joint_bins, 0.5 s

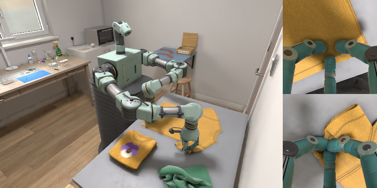R joints 84 26 -87 63 -129 107 93, 624 -212 794, 0 0 -100, 0 100 0, 0, tips 0 -11 143, 6 0 139, -5 3 139. L joints 89 -7 -97 103 -124 100 -11, 338 -125 795, 0 0 -100, 0 -100 0, 17, tips 0 18 145, 14 -7 145, -14 -8 145. Torso joints 254. Base. Camera 789 -846 1483, -50 71 -50, 82 57 -2

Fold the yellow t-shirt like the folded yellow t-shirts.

128 128 128 127 128 128 128 0 128 120 134 138 134 136 117 134 137 128 128 128 129 128 128 128 63 128 125 122 92 148 108 163 148 108 128 128 128 128
